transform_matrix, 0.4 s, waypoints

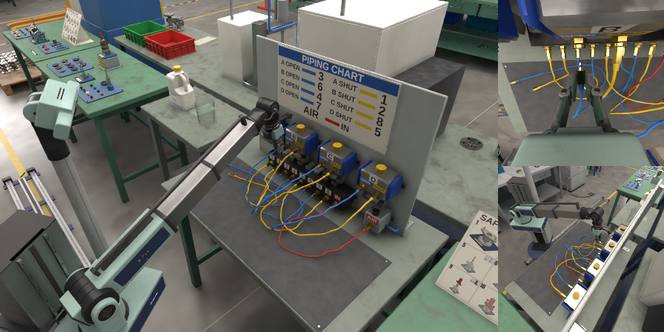R 436 815 230, 14 23 -96, 85 -53 0, 14. Base. Camera 750 -449 1125, -27 75 -61, 95 31 -4
matrix: 0.510 0.849 0.140 0.436 0.818 -0.528 0.225 0.815 0.265 0.000 -0.964 0.230; gripper: 0.014
base: 0.000 0.000 0.000

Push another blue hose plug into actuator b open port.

matrix: 0.509 0.849 0.141 0.439 0.818 -0.528 0.228 0.820 0.267 -0.001 -0.964 0.229; gripper: 0.000
